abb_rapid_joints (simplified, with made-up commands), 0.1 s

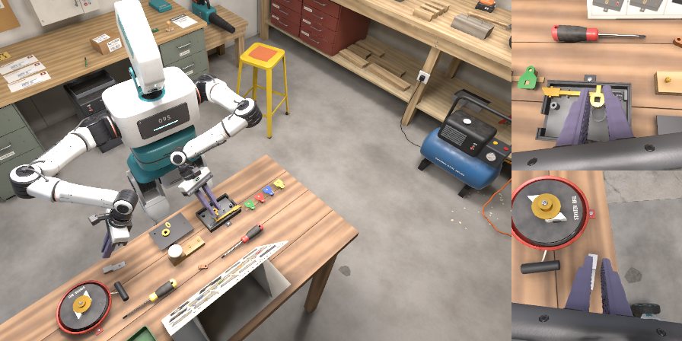R joints 112 54 -115 110 -95 106 149, 414 -391 993, -8 -51 -86, -99 14 0, 13. L joints 104 5 -111 115 -116 89 130, 446 21 947, 59 17 -79, 29 -96 1, 20. Torso joints 375. Base. Camera 1171 -279 2103, -53 36 -77, 56 83 0
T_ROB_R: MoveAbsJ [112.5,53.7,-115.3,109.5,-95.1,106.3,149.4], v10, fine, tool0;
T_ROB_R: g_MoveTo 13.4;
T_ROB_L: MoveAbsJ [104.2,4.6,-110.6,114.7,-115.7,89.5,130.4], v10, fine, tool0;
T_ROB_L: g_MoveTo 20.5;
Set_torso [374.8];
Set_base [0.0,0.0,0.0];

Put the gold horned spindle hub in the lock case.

T_ROB_R: MoveAbsJ [112.5,53.8,-115.3,109.6,-95.0,106.3,149.4], v10, fine, tool0;
T_ROB_L: MoveAbsJ [102.1,2.4,-111.2,114.2,-115.3,91.5,134.8], v200, fine, tool0;
T_ROB_L: g_MoveTo 10.8;
